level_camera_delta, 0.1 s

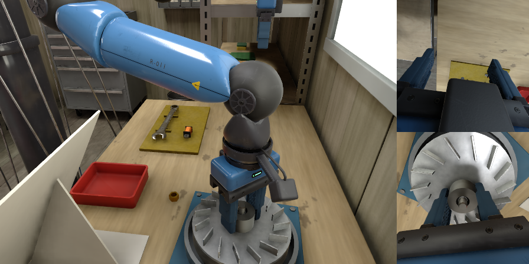R 64 348 313, 0 100 0, -86 0 -52, 42. L 191 170 840, 0 100 0, -16 0 -99, 94. Base. Camera 424, -1 50 86, 100 2 0

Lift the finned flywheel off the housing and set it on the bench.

R500488500500500500490 L500500500 B500500500
